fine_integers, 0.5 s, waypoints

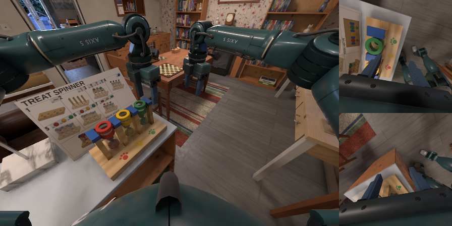R 565 -104 1082, 0 1 -100, -86 -51 0, 66. L 472 83 1101, 1 -1 -100, -62 -78 0, 66. Base. Camera 113 0 1346, 74 0 -67, 0 -100 0
56493,-10418,108208,-27305,15484,89,6630,47165,8330,110107,29598,-10299,206,6633,0,0,0

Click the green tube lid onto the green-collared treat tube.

done
